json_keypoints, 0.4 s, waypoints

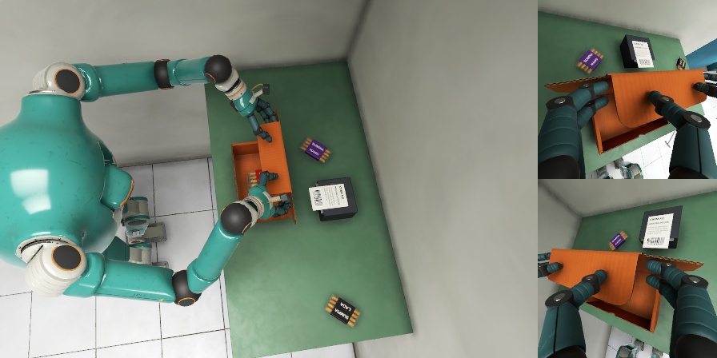R 592 -87 1029, 56 46 -69, 25 -89 -39, 54, tips 0 -38 145, 12 34 147, -12 34 146. L 594 104 1029, 54 -46 -70, -27 -89 38, 56, tips 0 39 145, 12 -34 147, -12 -34 146. Base. Camera 450 -438 2116, 10 33 -94, 99 -16 5
{"right": {"points": [524.9, -142.1, 1111.9, 583.0, -54.3, 1043.3, 601.2, -120.4, 1014.5], "thumb": [0.0, -37.6, 145.5], "index": [11.5, 33.8, 146.7], "middle": [-11.5, 34.2, 146.3]}, "left": {"points": [528.9, 159.7, 1112.4, 584.1, 70.4, 1043.0, 604.4, 137.4, 1014.3], "thumb": [0.0, 38.6, 145.4], "index": [11.5, -33.8, 146.5], "middle": [-11.5, -34.4, 146.4]}, "base": [0.0, 0.0, 0.000]}

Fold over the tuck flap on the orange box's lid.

{"right": {"points": [522.9, -123.6, 1122.3, 585.3, -49.8, 1039.1, 609.8, -131.9, 1029.3], "thumb": [0.0, -43.3, 145.5], "index": [11.5, 41.8, 146.6], "middle": [-11.5, 41.5, 146.3]}, "left": {"points": [526.5, 141.6, 1121.3, 586.4, 67.1, 1036.9, 613.1, 148.6, 1028.0], "thumb": [0.0, 43.3, 145.3], "index": [11.5, -42.1, 146.5], "middle": [-11.5, -41.7, 146.5]}, "base": [0.5, 0.5, 0.000]}
